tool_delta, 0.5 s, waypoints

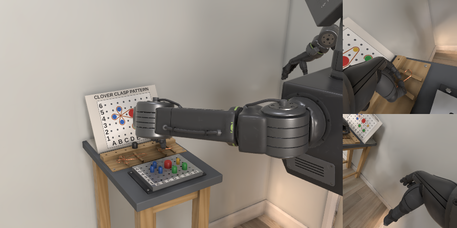R 478 345 1289, 0 100 0, -67 0 74, 81, tips 13 -10 103, 18 89 104, 3 90 105, -11 90 102, -24 88 86. L -23 576 1169, 17 98 3, 0 3 -100, 0, tips 15 -31 90, 15 -49 92, 5 -36 62, -8 -34 55, -18 -33 50. Base. Camera 1378, 0 35 94, 100 -1 0

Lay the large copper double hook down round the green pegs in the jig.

R500500500 L504499504501500499500t500499500i501500499m500500499r500500499l500500500 B500500500
